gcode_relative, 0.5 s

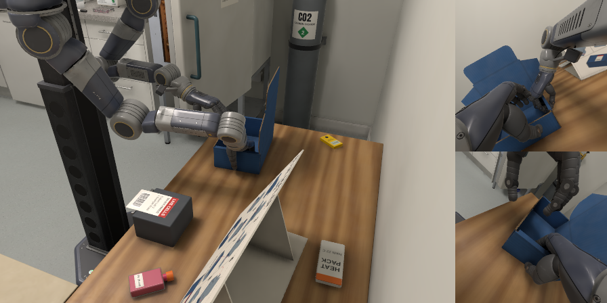R 490 21 823, 0 0 -100, -15 99 0, 3, tips 17 41 121, 24 60 124, 5 60 123, -12 60 120, -28 61 110. L 400 54 919, 40 -20 -89, -91 -6 -40, 53, tips 15 -13 124, 21 -80 125, 4 -81 125, -13 -81 121, -28 -84 110. Base. Camera 841 -853 1507, -33 76 -56, 92 39 -1

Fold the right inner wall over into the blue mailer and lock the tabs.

T1 G91 G1 X-0.2 Y-2.1 Z2.8 A0.0 B0.0 C0.0 S0.0
T1 M100 (thumb) -0.3 1.4 -0.5
T1 M100 (middle) -0.1 -1.6 0.3
T1 M100 (ring) -0.2 -1.1 0.2
T1 M100 (little) 0.0 -0.9 0.0
T2 G91 G1 X0.0 Y0.0 Z0.0 A0.0 B0.0 C0.0 S52.4
